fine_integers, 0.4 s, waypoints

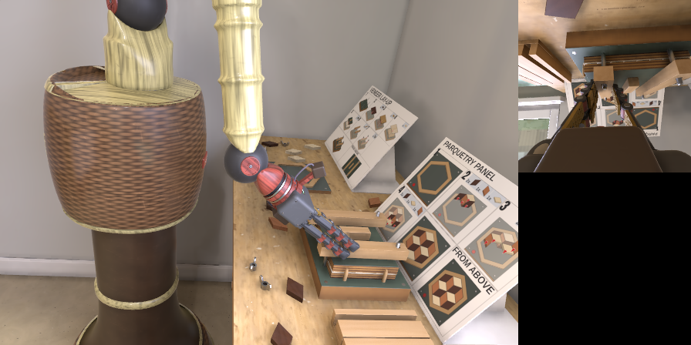R 533 -283 104, 78 8 -62, -8 100 2, 29. Base. Camera 326 -933 556, 3 90 -43, 99 2 10
53348,-28350,10382,-843,22362,654,2895,0,0,0

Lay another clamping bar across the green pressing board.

53348,-28350,9982,-842,22361,641,4612,36,-59,2
